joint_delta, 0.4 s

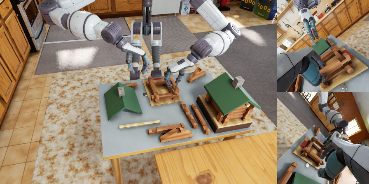R joints 95 53 -81 118 87 -46 -44, 626 -59 174, 33 10 -94, -12 99 6, 36, tips 21 29 153, 30 86 155, 5 86 155. L joints 55 48 -38 112 77 -66 -38, 634 151 94, 12 -5 -99, -23 97 -8, 18, tips 22 -39 153, 29 -77 154, 5 -77 154. Torso joints 471. Base. Camera 1473 -38 823, -72 -2 -69, -2 100 0

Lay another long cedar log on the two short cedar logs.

R500500500500501500499500i500500500m500500500 L496496496492499504489485t503471489i500519493m501509496
